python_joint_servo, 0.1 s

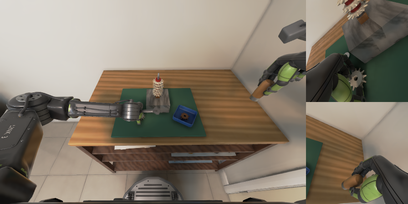R joints 132 82 -97 129 -98 100 -114, 369 -360 1110, 0 1 -100, 91 -41 0, 19, tips 15 28 124, 24 65 126, 5 60 124, -10 43 56, -22 42 51. L joints 76 31 -101 113 34 -79 95, 461 72 808, 0 1 -100, -100 -3 0, 24, tips 17 -20 107, 16 -75 108, 6 -44 73, -10 -40 65, -21 -39 58. Torso joints 382. Base. Head 0 49. Camera 100 -2 1349, 66 0 -75, 0 -100 0
right.servo_j([2.313, 1.430, -1.688, 2.245, -1.713, 1.745, -1.996])
right.gripper.move(0.019)
right.move_thumb(0.015, 0.028, 0.124)
right.move_index(0.024, 0.065, 0.126)
right.move_middle(0.005, 0.060, 0.124)
right.move_ring(-0.010, 0.043, 0.056)
right.move_little(-0.022, 0.042, 0.051)
left.servo_j([1.334, 0.543, -1.770, 1.977, 0.595, -1.377, 1.652])
left.gripper.move(0.024)
left.move_thumb(0.017, -0.020, 0.107)
left.move_index(0.016, -0.075, 0.108)
left.move_middle(0.006, -0.044, 0.073)
left.move_ring(-0.010, -0.040, 0.065)
left.move_little(-0.021, -0.039, 0.058)
torso.move(0.382)
base.move(0.000, 0.000, 0.000)
head.move(-0.002, 0.849)

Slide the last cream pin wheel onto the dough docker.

right.gripper.move(0.004)
right.move_thumb(0.018, 0.050, 0.117)
right.move_index(0.021, 0.047, 0.119)
right.move_middle(0.005, 0.054, 0.121)
right.move_little(-0.022, 0.042, 0.050)
left.servo_j([1.336, 0.541, -1.767, 1.974, 0.599, -1.378, 1.651])
left.gripper.move(0.009)
left.move_thumb(0.017, -0.026, 0.105)
left.move_index(0.018, -0.067, 0.105)
left.move_middle(0.006, -0.044, 0.070)
left.move_ring(-0.010, -0.040, 0.062)
left.move_little(-0.020, -0.040, 0.055)
head.move(0.000, 0.847)
